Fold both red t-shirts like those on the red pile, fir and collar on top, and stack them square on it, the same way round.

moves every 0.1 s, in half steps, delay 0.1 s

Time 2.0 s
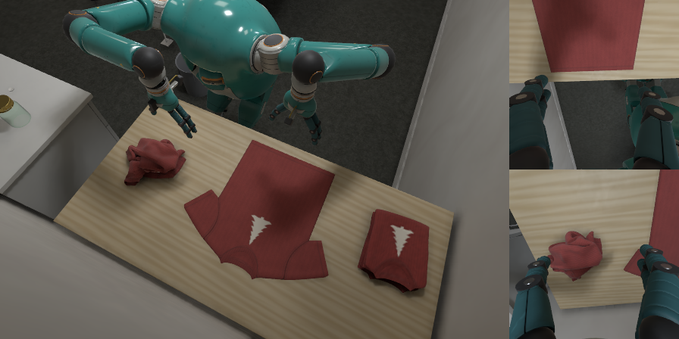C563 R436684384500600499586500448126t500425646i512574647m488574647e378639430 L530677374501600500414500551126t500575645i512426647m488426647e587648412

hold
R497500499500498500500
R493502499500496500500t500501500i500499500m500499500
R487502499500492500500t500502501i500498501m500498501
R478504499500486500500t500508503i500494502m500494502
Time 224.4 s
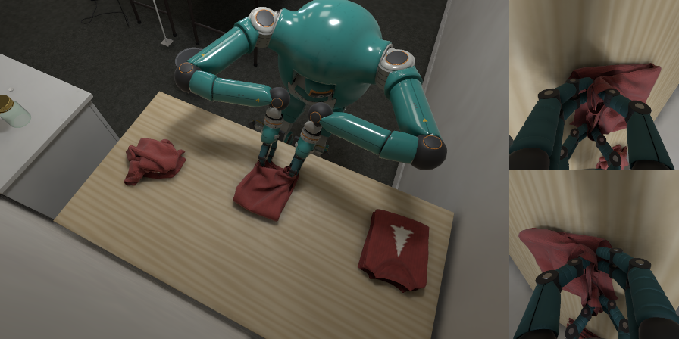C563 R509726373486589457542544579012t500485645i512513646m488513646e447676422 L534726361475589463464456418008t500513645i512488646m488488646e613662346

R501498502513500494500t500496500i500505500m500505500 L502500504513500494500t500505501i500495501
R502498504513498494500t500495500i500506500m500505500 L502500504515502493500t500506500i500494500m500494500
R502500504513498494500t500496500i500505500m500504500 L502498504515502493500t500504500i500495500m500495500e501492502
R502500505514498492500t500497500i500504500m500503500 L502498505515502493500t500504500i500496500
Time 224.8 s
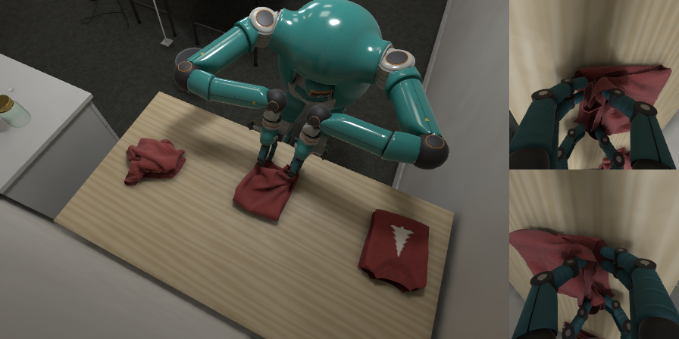C563 R510726374490593465543535583021t500480645i512518647m488519646e447675422 L535726362479593471462465415021t500520646i512482646m488482646e613662346

R503500507517500490500t500497500i500503500m500503500 L503500507516502493500t500503500i500496500m500497500
R504500509518500492500 L503500507518502492500
R507504510518498492500t500497500i500503500m500503500 L507504510519502489500t500502500i500497500m500497500
R508504512517498490500i500502500 L508506512517502490500m500498500
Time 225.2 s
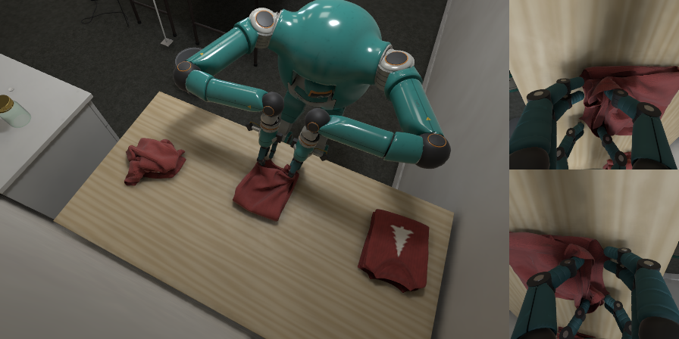C563 R510726376496597477544522587029t500477645i512522647m488522646e446676422 L535726364484597483459478412029t500524645i512477646m488478646e614661346

R507504515517498490500i500502500m500502500e499498503 L507506515517500490500t500502500m500498500
R506504513515498493500 L506504513515500493500
R504504509511500495500 L504502509511502495500
L502502505
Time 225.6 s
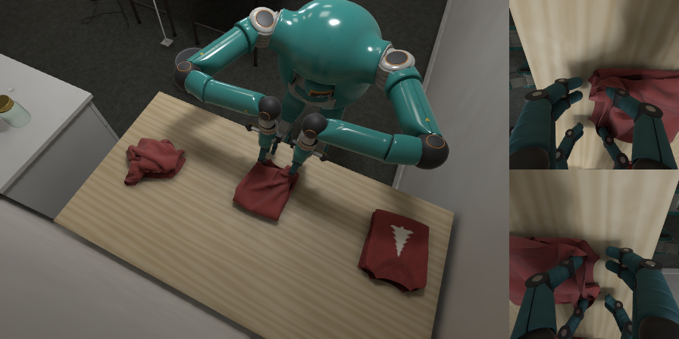C563 R512727379503599490544507590033t500474645i512525647m488524646e447676422 L537727367490599497457493410034t500526646i512475646m488475646e613662346

R500500500502500499500 L501500502502500499500
hold
L500500500
hold
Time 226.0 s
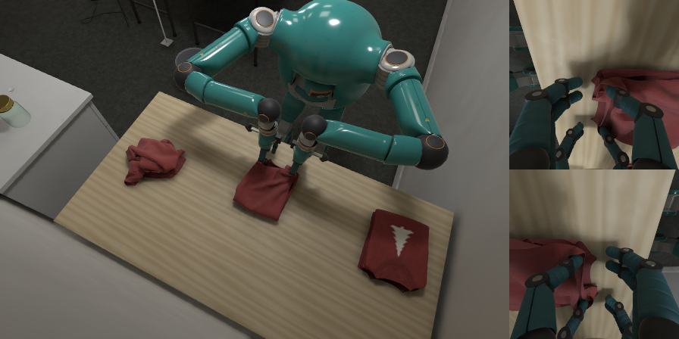C563 R512727380504600492544505590033t500474645i512525647m488525646e447676422 L537727367491600498457495410034t500526646i512475646m488475646e613662346

hold
R501492502 L501494502
R502482504t500499500i500501500m500501500 L502484504i500499500m500499500
R502468505 L502468505
R502458504t500498500i500502500m500502500 L503456503t500502500i500498500m500498500
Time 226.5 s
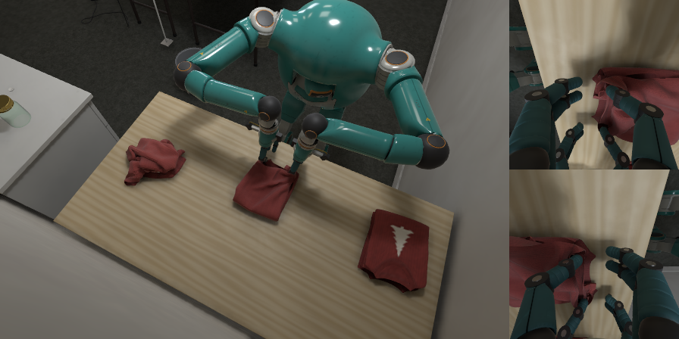C563 R513724380504600492544505590034t500474645i512525647m488525646e447675422 L538725368491600498457495410034t500526645i512475646m488475646e613661346

R499448498502500499500 L501448497
R495442489t500497500i500503500m500503500 L495442489502500499500t500503500i500497500m500497500
R484442468504500498500 L484442468505500498500
R474448446505500498500t500496500i500504500m500504500 L472446447505500498500t500504500i500496500m500496500
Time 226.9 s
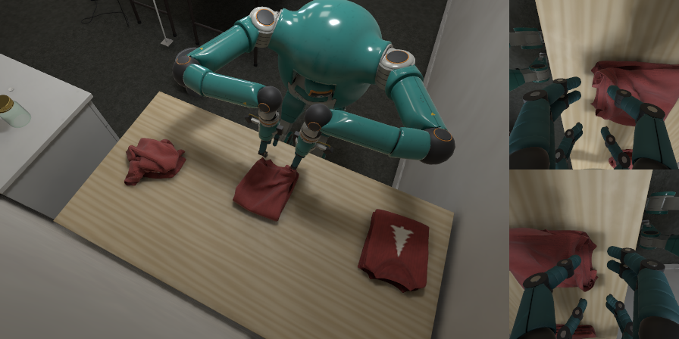C563 R512713379505600493544504590039t500472645i512528647m488527646e447670422 L537713366492600499457496410039t500529646i512473646m488472647e614656347

R468464433505498498500 L466464434505500496500t500503500e473486503
R466478430505498498500t500496500i500504500m500504500 L465478430505502498500t500504500i500496500m500496500e464492503
R466490430505500498500 L465490430505502498500
R465498432505500498500t500497500i500503500m500503500 L466498434505500498500t500503500i500497500m500497500
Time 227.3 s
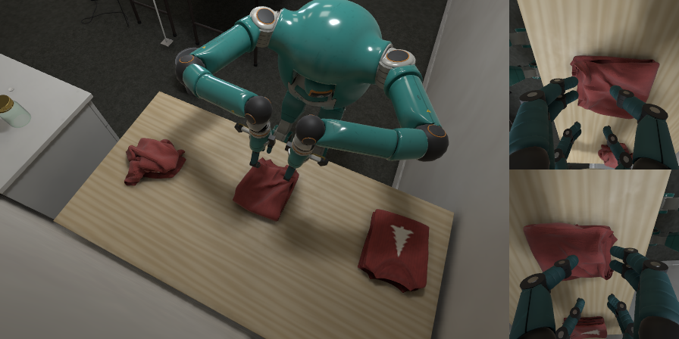C563 R504705362507600499543498590048t500467645i512532647m488532647e452666417 L529705350494600505456502410048t500533646i512468646m488468647e606654348

R465502432505500498500 L466502434505500498500
R468504433505500498500t500497500i500503500m500503500 L466504434505500498500t500503500i500497500m500497500
R472504442504500498500i500502500 L469506441505500498500t500502500m500498500
R477504453504500498500i500502500 L477506453504500498500
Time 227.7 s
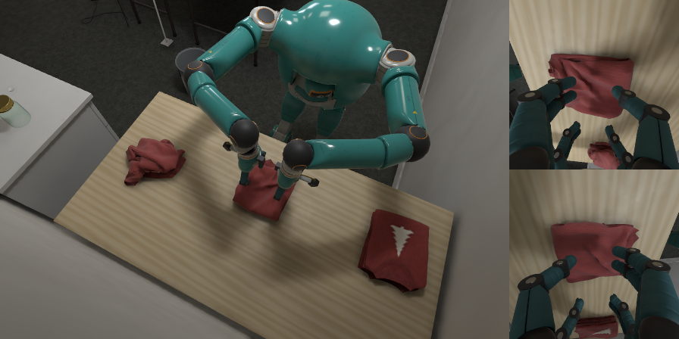C563 R498706350509600503543493590052t500465645i512534647m488534646e458666412 L523706338497599510456507410053t500535645i512466646m488466647e599656348

R485504467 L484502470
R492502482500500500500 L491502480500500500500
R495502494
hold
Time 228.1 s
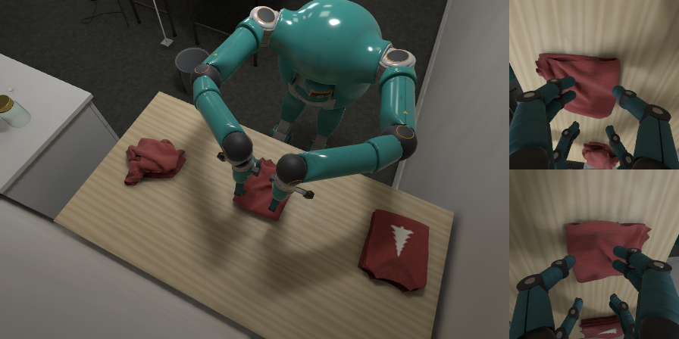C563 R495706344510599505543491590054t500464645i512535647m488535646e463665409 L520707331497599511456509411054t500536645i512465646m488465646e592657350

R500500500
hold
hold
hold
B505500500
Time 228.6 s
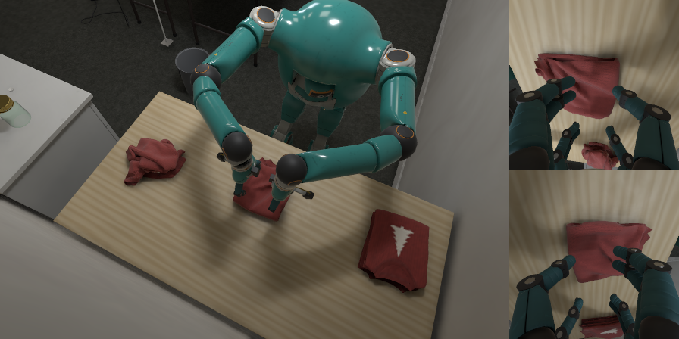C563 R495707344510599505543491590054t500464645i512535647m488535646e463665409 L520707331497599511456509411054t500536645i512465646m488465646e591657350

B517499500
B530499501
B537499501
L498504495 B532499501
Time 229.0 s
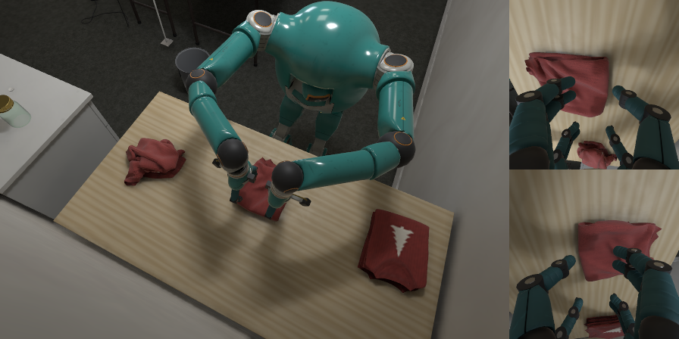C563 R491706336510599505543492590054t500464645i512535647m488535646e460665403 L516707324497599511456508411054t500536645i512465646m488465646e589657344

B517499500
hold
hold
hold
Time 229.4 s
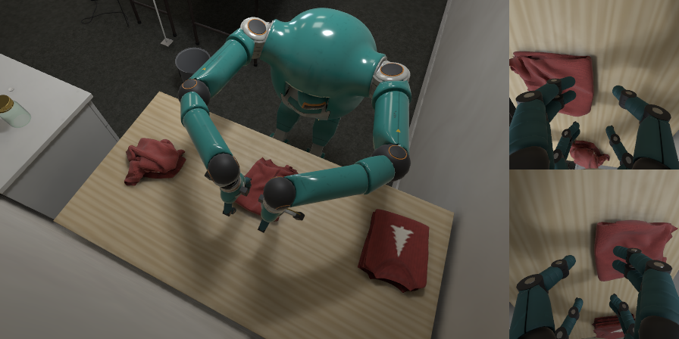C563 R488706330510599505543491590054t500464645i512535647m488535646e456665394 L513707318497599511456509411054t500536645i512465646m488465646e584657336

hold
hold
R500500500
hold
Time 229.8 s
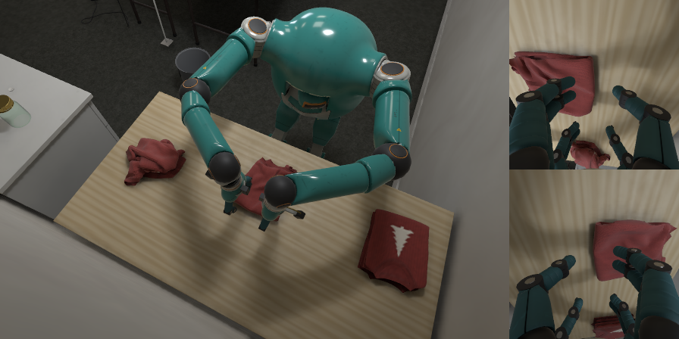C563 R488707330510599505543491590054t500464645i512535647m488535646e456665395 L513707318497599511456509411054t500536645i512465646m488465646e585657336

hold
R500504500501500497500 L501504502502500499500
R502508504503500497500 L500508504503500497500t500499500
R502518505506502493500t500504500i500497500m500497500 L500518509506500493500t500496500i500503500m500503500
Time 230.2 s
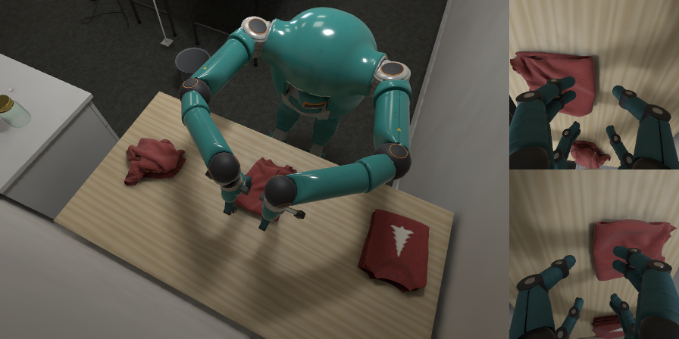C563 R488707330511599505543490590054t500464645i512535647m488535646e456666395 L514707318498599512456510411054t500536645i512465646m488465646e585657336

R503526507509502490500t500503500 L499526512509502490500t500497500
R503534507510502487500m500498500 L499534513511502486500t500497500i500502500
R505538506511502484500t500506499i500495499m500495499 L500540515511500484500t500494499i500505500m500505500
R503542507512502484500t500501500i500499500m500499500 L501544513511500484500t500499500i500501500m500501500
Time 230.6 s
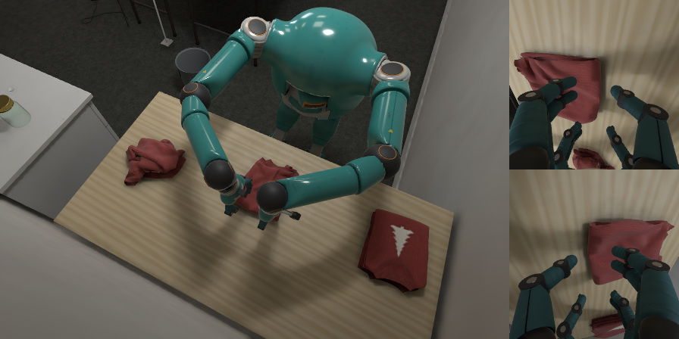C563 R489713332519597512543481588049t500467645i512533647m488533646e456670395 L514713321506598519457520412048t500533645i512467646m488468647e580660337

R503544507511502486500t500505500i500496500m500496500 L501542508510502487500t500495499i500504499m500504499
R502544505507502490500t500501500i500499500m500499500 L502544505508500492500t500501500i500501500m500501500
R502542505505500496500t500505499i500496499m500496499 L502544505505500496500
R502536504504500498500t500498500i500501500m500501500 L502538504504500498500
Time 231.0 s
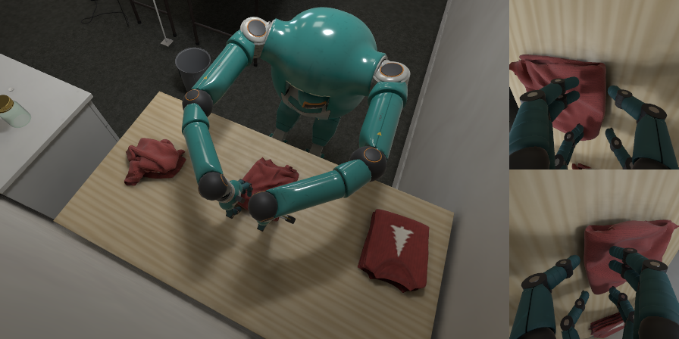C563 R490723333528594518542471586042t500471645i512530646m488529646e457676395 L514723323514596525459529414042t500530645i512470646m488471646e574666339

R501532502i500501501m500501501 L501532502
R500522500502500499500t500497501i500501501 L500520500502500499500
R500514500 L501512502
L500506500
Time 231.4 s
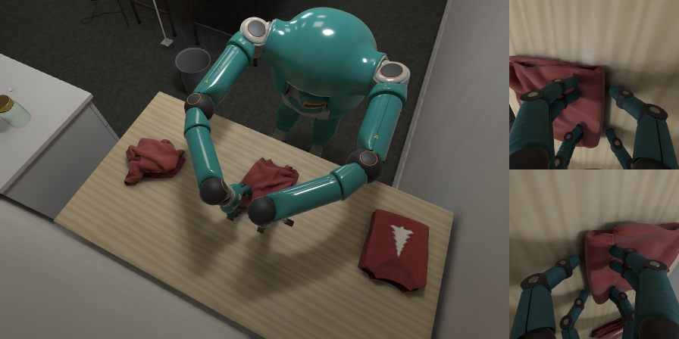C563 R490728334529594520541469586043t500470645i512530647m488530647e457680395 L514729324515595527459531414044t500531645i512470646m488470646e573670339

Rt500498501
Rt500497501
L500502500t500501501m500499500
hold
Rt500496502
Rt500497502i500499500m500499500 Lm500501500
R502506504504500498500t500501500i500497499m500497499 L501502502504500498500t500498500i500501500m500502500
R502504505507500497500t500505499i500494499m500494499 L501502502505500498500t500494499i500504500m500505500
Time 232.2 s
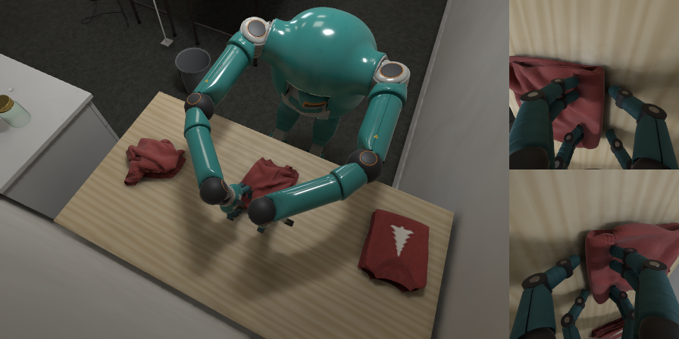C563 R490728334529594519541470586042t500471645i512530647m488530647e457680395 L514729324515595527459531414043t500530645i512470646m488470646e573670339

R502504505509500496500t500509498i500492499m500492499 L502502504507500497500t500490498i500507499m500507499
R502502505509500496500t500510498i500492499m500492499 L502502505507500497500t500489497i500509498m500508498
R504500505507500497500i500494499m500494499 L502500504507500497500i500507499m500507499
R502498505507500497500t500506499i500494499m500494499 L502500504507500497500t500493499i500507499m500507499
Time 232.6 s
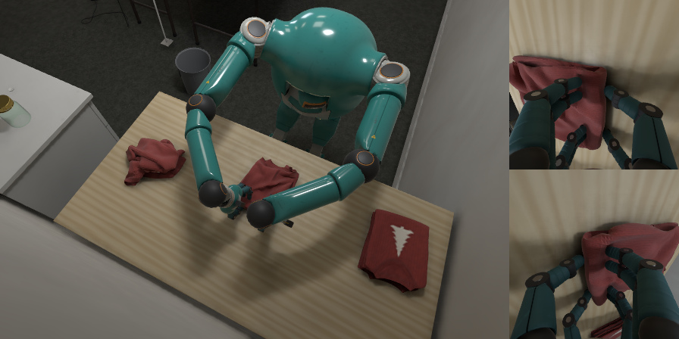C563 R490729335531592524541464584027t500479644i512523646m488523646e459681394 L515729325517594531459535416028t500521644i512476645m488476646e571671340

R502500504507500497500t500505499i500494499m500495499 L502500504507500497500t500495499i500506499m500506499
R502500504507500497500i500495499m500496499 L502502505506500495500t500495499i500505499m500505499
R502500504505500498500t500502501i500497500m500498500 L502502504505500496500t500497500i500504500
Rt500499501 Lt500500501i500501500m500501500
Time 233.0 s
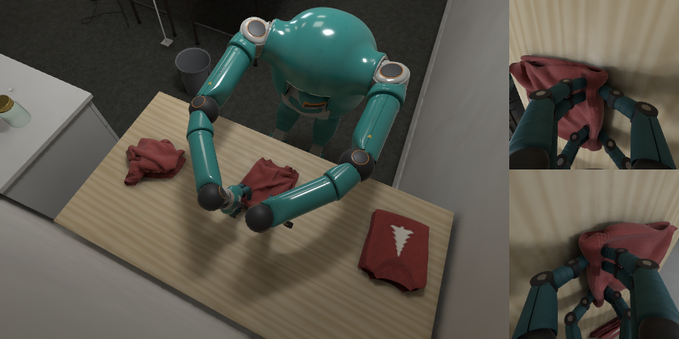C563 R491729336533590529540459582015t500485643i512517645m488517645e461681393 L515729326519591536461541418015t500515642i512483644m488483645e568672341

Ri500500501m500500501 Lt500502502i500499501m500500501
Rt500498501
Rm500501501 Lt500500501i500501501m500501501
Rt500497502i500501501m500502501
Rt500499500i500500501m500500501 Lt500495498i500504499m500504499
R501502502t500504499i500496499m500496499 Lt500492497i500507498m500507498
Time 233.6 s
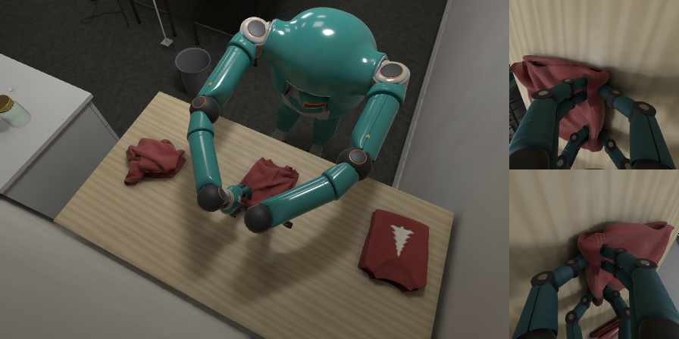C563 R491728336533589530540458582018t500482645i512517646m488517646e462681392 L515729326520591537461542418015t500515644i512484646m488483646e568672342

Rt500509497i500492498m500493498
Rt500509497i500493497m500493497
Rt500507498i500494498m500495498 Lt500497499
Rt500505499i500495499m500496499 Lt500496499i500504499m500504499
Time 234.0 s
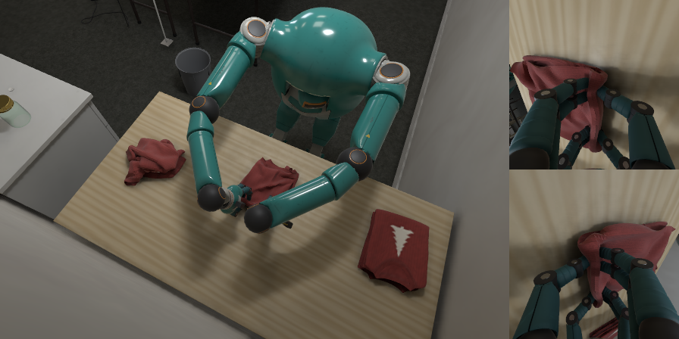C563 R491729336534589530540458581006t500489643i512512645m488512644e461681393 L515729326520591537461542418007t500511643i512487645m488487645e568672342

L501500502t500495499m500505499
Rt500505498m500496499 Li500504499
Rt500506498i500494498m500495499 Li500505499
Lt500494498m500505499
hold
R501500502i500494498m500495499 Li500506498m500506498
Rt500507498 Lt500494498
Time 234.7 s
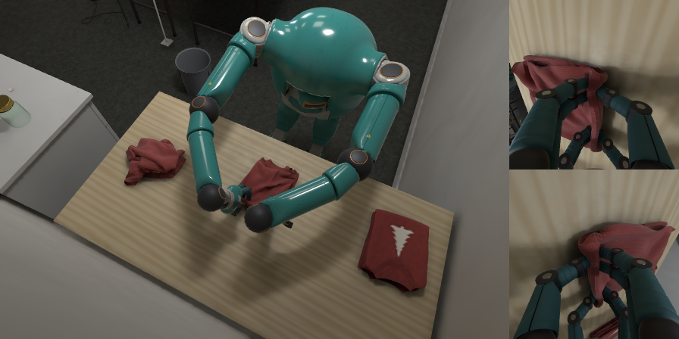C563 R491729336533589530540458582005t500489644i512512645m488511645e461681393 L515729326520591537461542418005t500510643i512488645m488488646e568672342

hold
Ri500493498m500494498
Rt500507497 Lm500506498
hold
hold
Rt500508497 Lt500493497
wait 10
R500496500 L503498501
R500492500 L503492501498500501500
R503484501496500502500 L501482502497500503500
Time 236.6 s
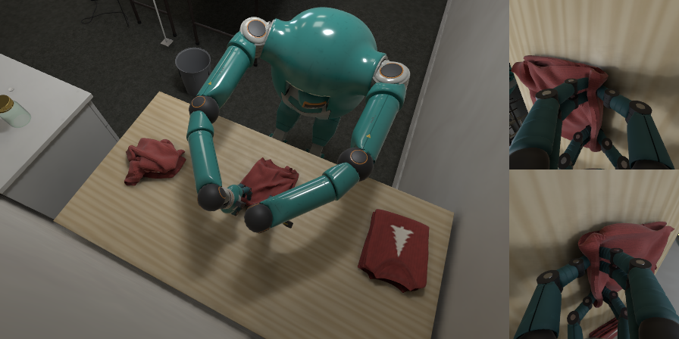C563 R491728337533589530540458581005t500489644i512512646m488511646e461681393 L516729326520591537461542418005t500510644i512488645m488488646e568672341

R503476503495500502500m500493498e484482507 L501474502495500504500
R502464504493500503500i500492498 L502464504493500503500
R502456505493500503500 L502454505493500503500
R505448506491500504500i500492497 L502446505491500504500
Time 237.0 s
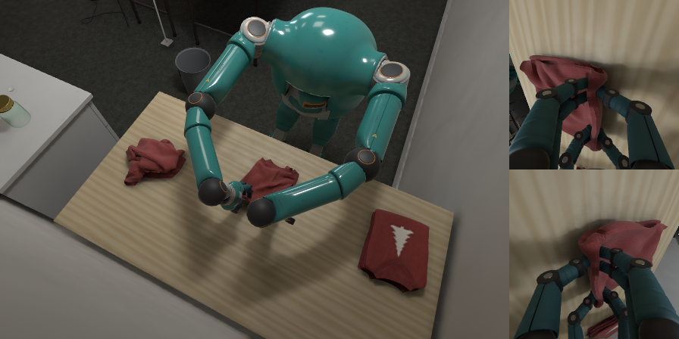C563 R492723337532591526541462583005t500489644i512511646m488510646e458678394 L516724327518592534460538417005t500510644i512488645m488488646e572668340

R504446509487500506500i500492497 L506444508487500506500
R506442513485498507500t500509496 L508442512485500507500
R507440516485498507500 L509440516486500508500
R507442516486500508500e476452520 L508440518486500508500m500506498
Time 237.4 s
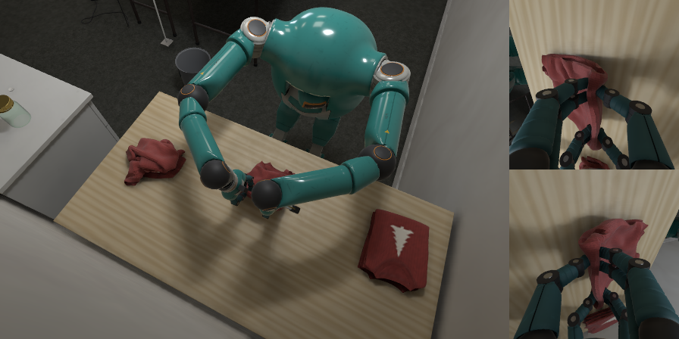C563 R493710339527595517541473587005t500489645i512511646m488510646e452671398 L517710329514596523458527413005t500510644i512488645m488488646e581658337

R507444516486500508500e476448524 L510444517485500507500
R508442518484500507500e481458517 L507442516484500507500
R507442516484500507500e484468518 L507442515484500507500i500506498
R507442516484500507500e488464516 L508442514484500507500
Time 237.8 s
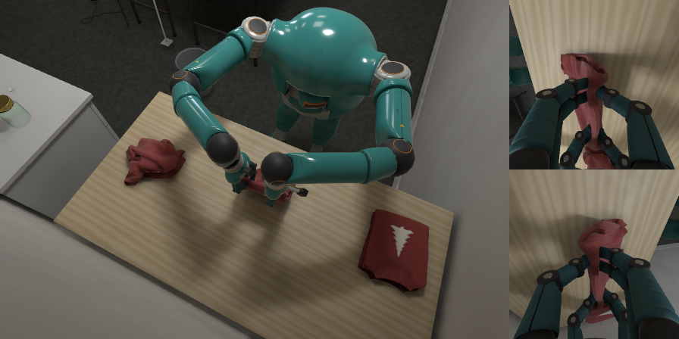C563 R494699342522597506543484589005t500489645i512511646m488510646e448663401 L518699332508599513457515411005t500510644i512488645m488489646e586652337

R509440516484500507500e490466513 L508440512484500509500
R507442515484500507500e491472515 L508444512484500509500
R506444513484500509500e495470513 L505444511484500507500
R504440509484500509500e500462511 L503440507484500507500
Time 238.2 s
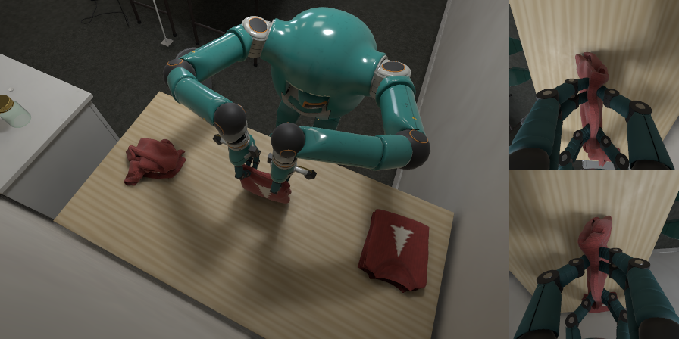C563 R496686345516598494543499590004t500489645i512511646m488510646e446656405 L520686334502600501456501410004t500510644i512489645m488489645e591644338

R505442506484500507500 L502442505484500507500
R502442504485500507500e501462513 L502442504485500507500e515452519
R500442500485500507500e504450518 L501442502485500507500e514448522
R500446500485500507500e505454515 L500446500486500508500e510460517
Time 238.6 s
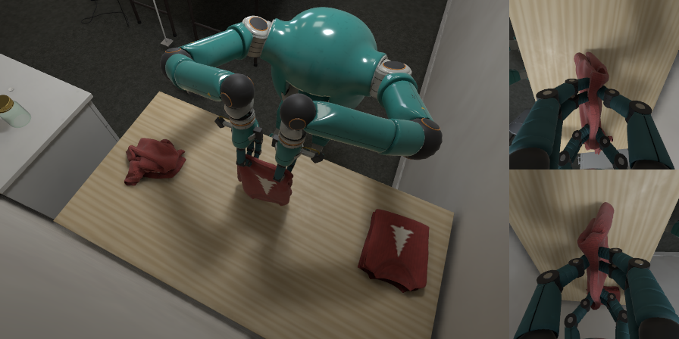C563 R496671346510598480543514589004t500489645i512511646m488510646e446645408 L520671335496599487457486411004t500510644i512489645m488489645e594633342

R500454500488500508500e507466510 L498452496488500508500
R498462496490500507500 L498462496489500505500
R498470495493500503500 L498470496493500503500
R498480496495500502500 L499480498495500502500
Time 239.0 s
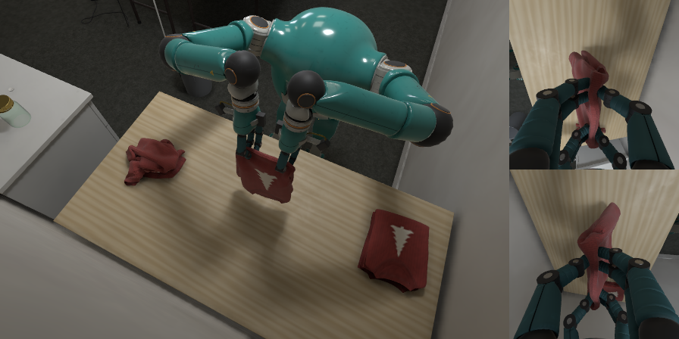C563 R496662346505596472542523588004t500489645i512511646m488510646e447640410 L520662335492597479458477412004t500510644i512489645m488489645e595629344

R499488498496500502500 L499488498
R500494500 L500494500498500501500
hold
hold
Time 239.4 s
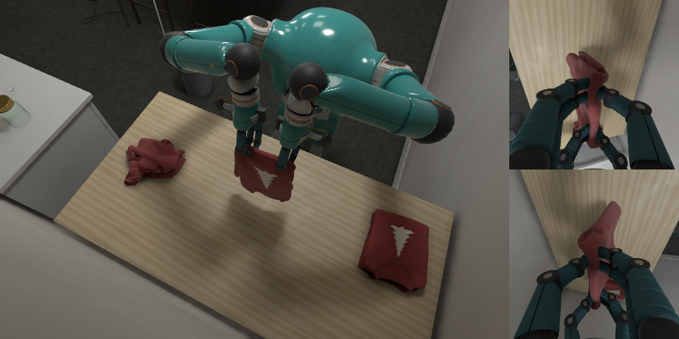C563 R496659345505595470542526587004t500489645i512511646m488510646e448638410 L519659334490597476458474413004t500510644i512489645m488489645e595628345

hold
hold
hold
hold
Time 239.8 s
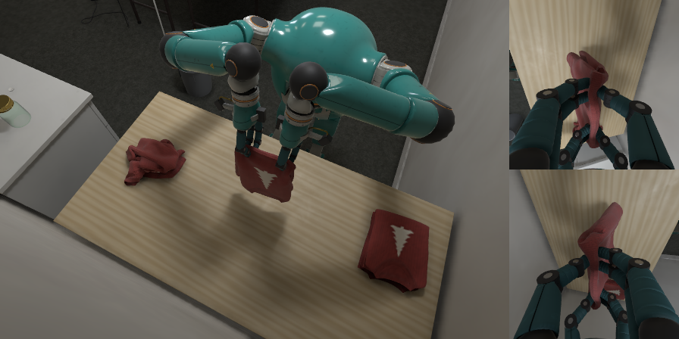C563 R496659346505595470542526587004t500489645i512511646m488510646e448638410 L519659334490597476458474413004t500510644i512489645m488489645e595628345

hold
hold
hold
hold
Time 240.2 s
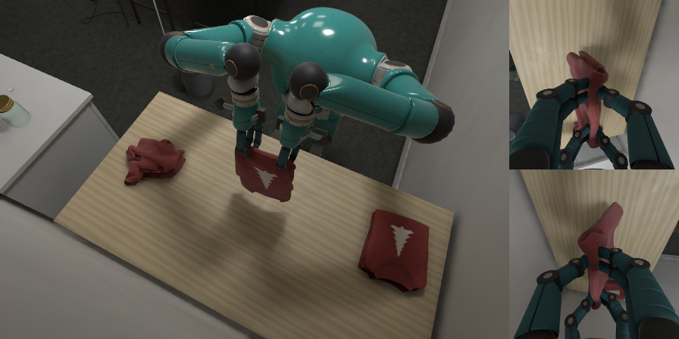C563 R496659346505595470542526587004t500489645i512511646m488510646e447638410 L519659334490597476458474413004t500510644i512489645m488489645e595628345

hold
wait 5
B500500504
B500499514
B500498526
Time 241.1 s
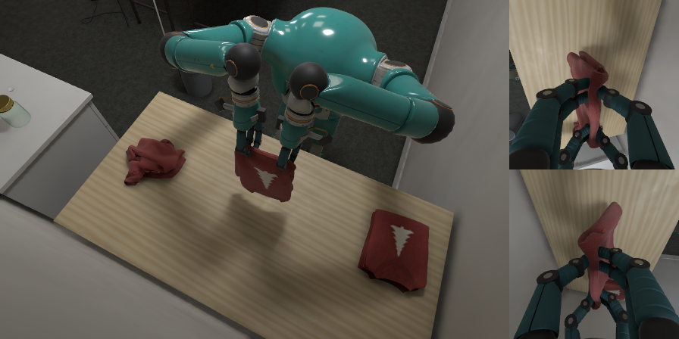C563 R497659345505595470541526587004t500489645i512511646m488510646e448638408 L520659334491597476459474413004t500510644i512489645m488489645e597628346

B499496538
B499495549
L500500500 B500495558
B500495566
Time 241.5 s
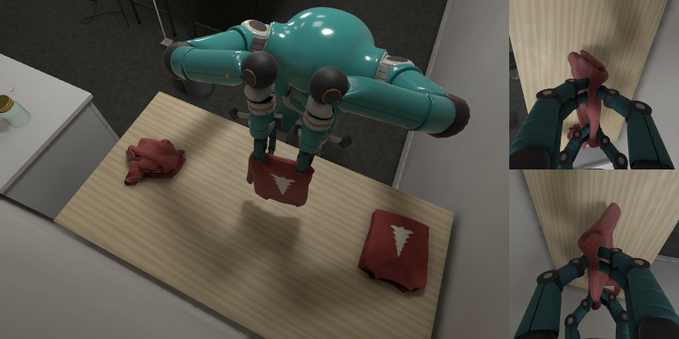C563 R508659340508595471532526591004t500489645i512511646m488510646e453639398 L533659331493597475468474409004t500510644i512489645m488489645e607628350

B500494572
B500493574
B500493575
B500494574
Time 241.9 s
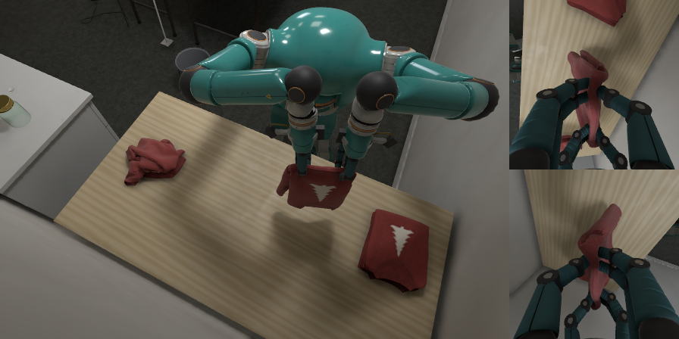C563 R533659332514595473512525596004t500489645i512511646m488510646e466638377 L559659328498597474488474404004t500510644i512489645m488489645e627628363

B500494572
B500494566
B500495560
B500496551
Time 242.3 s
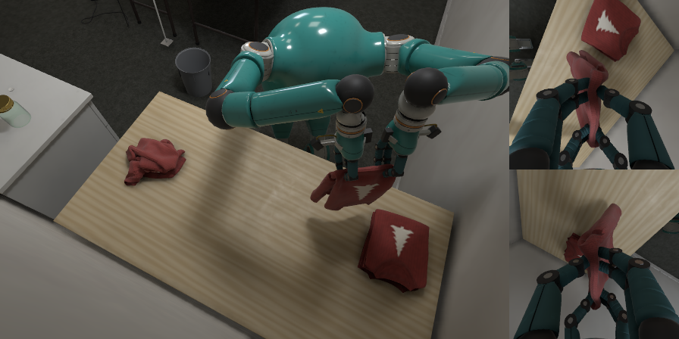C563 R560659329519595477490525596004t500489644i512511646m488510646e484638359 L585659332504597474509474404004t500510644i512489645m488489646e644628381

B500496541
B500497530
B500499518
hold
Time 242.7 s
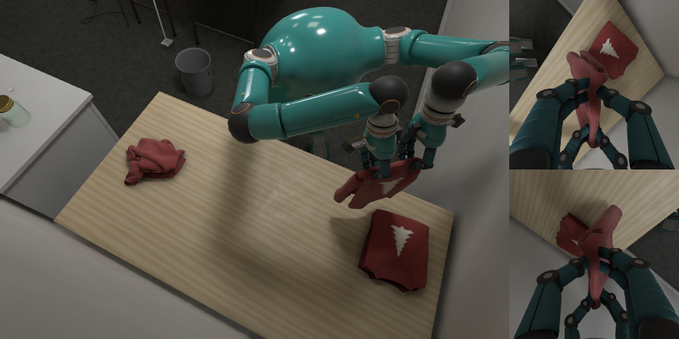C563 R575659331522595479478526594004t500489644i512511646m488510646e497638350 L600659336507597475522474406004t500510644i512489645m488489646e652628393

hold
hold
hold
hold
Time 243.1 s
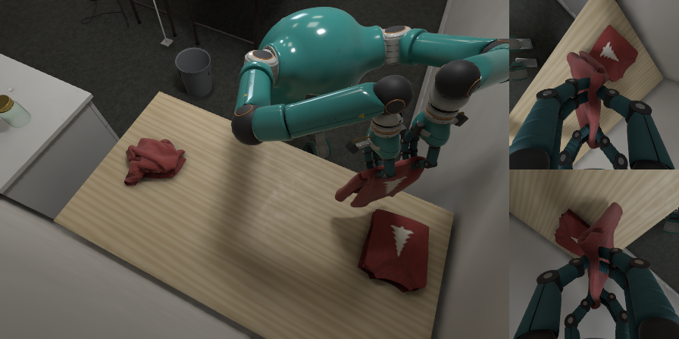C563 R576659331523595480477526594004t500489644i512511646m488510646e498638350 L602659337508597475523474406004t500510644i512489645m488489646e653628394

hold
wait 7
R501500497 L501500497
R504500494497502499500 L503500492498502501500
R506500489496506500500 L506500484496506500500
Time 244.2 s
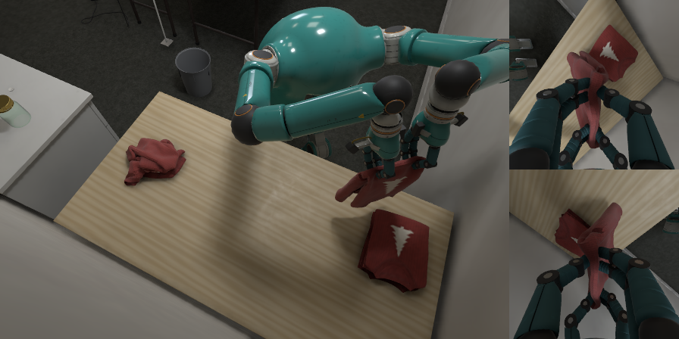C563 R576659331523595480477526594004t500489644i512511646m488510646e498639350 L602659337508597475523474406004t500510644i512489645m488489646e653628394

R508500483494508501500 L511500475493508499500
R511500475491510500500 L513500466491508500500
R513502470488512499500 L514500459489510500500
R513502466487512499500 L516502453487514499500
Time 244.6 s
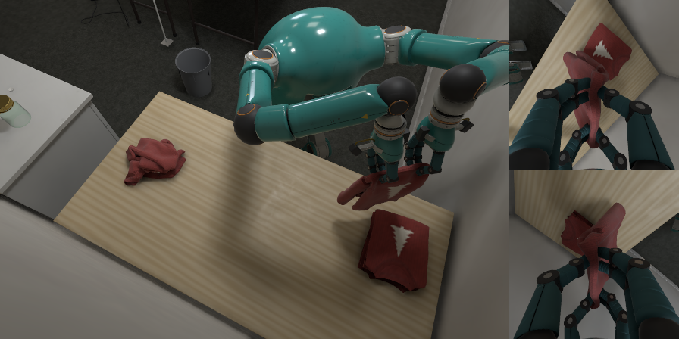C563 R578659327522594474483530594004t500489644i512511646m488510646e500638350 L604659331507595470518470406004t500510644i512489645m488489646e654629393

R514500463487514499500 L517500449487516499500
R516500462487516499500 L516500447487516499500
R516502462487516499500 L514502448487514499500
R516500462486516498500 L515502450485514500500
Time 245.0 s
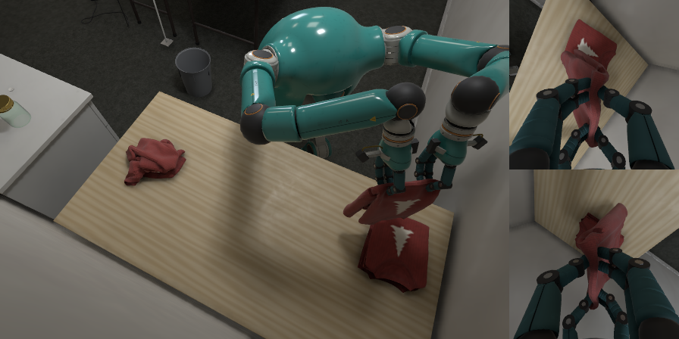C563 R581659319519591463493539592004t500489644i512511646m488510646e504638350 L607659320503592461507461408004t500510644i512489645m488489645e655632392

R516502462486514498500 L515500450485516500500
R514502463487514499500 L515500450485516500500
R514502463485516500500 L514500448485514500500
R514502463485516500500 L514502448485514500500
